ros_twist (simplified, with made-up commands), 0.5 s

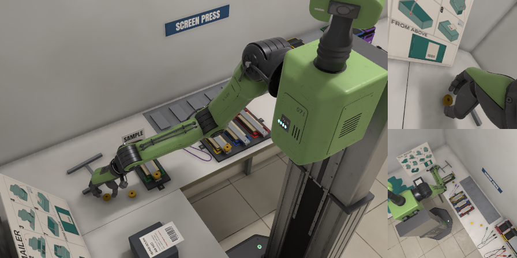R 504 -410 28, 0 -1 -100, 76 -65 1, 37, tips 15 21 124, 24 73 126, 6 73 125, -10 40 66. Base. Camera 656 435 1128, -37 -61 -70, -85 52 -1

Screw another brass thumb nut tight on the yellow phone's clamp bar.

twist: {linear: {x: 0.000, y: -0.001, z: -0.021}, angular: {x: 0.03, y: 0.01, z: 0.00}}
gripper: {position: 0.037}
thumb: {thumb_x: 0.000, thumb_y: 0.000, thumb_z: 0.000}
index: {index_x: 0.000, index_y: 0.000, index_z: 0.000}
middle: {middle_x: 0.000, middle_y: 0.000, middle_z: 0.000}
ring: {ring_x: 0.000, ring_y: 0.000, ring_z: 0.000}
cmd_vel: {linear: {x: 0.000, y: 0.000}, angular: {z: 0.000}}
